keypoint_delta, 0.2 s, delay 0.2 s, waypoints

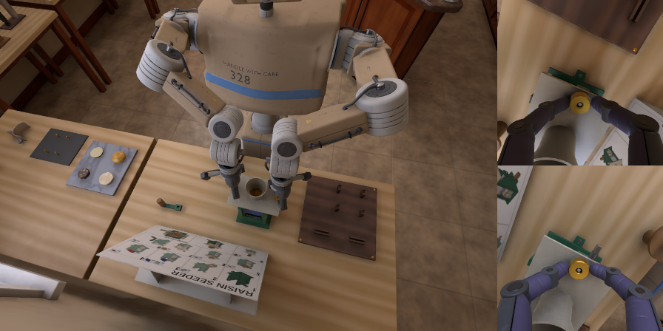R -82 777 340, 0 100 0, -22 0 98, 24, tips 0 -22 145, 0 19 145. L 62 777 302, 0 100 0, 22 1 -98, 26, tips 0 22 145, 0 -21 146. Base. Camera 913, -4 88 48, 100 4 0

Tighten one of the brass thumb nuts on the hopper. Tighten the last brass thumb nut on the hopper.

R500499500508501507494501493t500501500i500500500 L500499501512500499489501501t500502500i500499500 B500500500
